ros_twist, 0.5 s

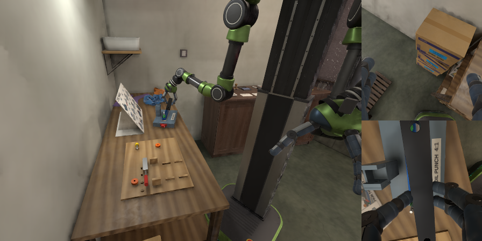R 130 -679 165, 4 -10 -99, -69 71 -10, 23, tips 0 -20 144, 12 21 146, -12 21 146. L 501 239 382, 64 0 -77, 0 -100 0, 126, tips 0 75 145, 12 -74 147, -12 -74 147. Base. Camera 890 239 618, -62 -64 -45, -73 69 2

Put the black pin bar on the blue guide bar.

right_twist: {linear: {x: 0.010, y: -0.041, z: -0.016}, angular: {x: 0.10, y: 0.04, z: -0.04}}
right_gripper: {position: 0.008}
right_thumb: {thumb_x: 0.000, thumb_y: 0.000, thumb_z: 0.000}
right_index: {index_x: 0.000, index_y: 0.000, index_z: 0.000}
right_middle: {middle_x: 0.000, middle_y: 0.000, middle_z: 0.000}
left_twist: {linear: {x: 0.000, y: 0.000, z: 0.000}, angular: {x: 0.00, y: 0.00, z: 0.00}}
left_gripper: {position: 0.126}
left_thumb: {thumb_x: 0.000, thumb_y: 0.000, thumb_z: 0.000}
left_index: {index_x: 0.000, index_y: 0.000, index_z: 0.000}
left_middle: {middle_x: 0.000, middle_y: 0.000, middle_z: 0.000}
cmd_vel: {linear: {x: 0.000, y: 0.000}, angular: {z: 0.000}}
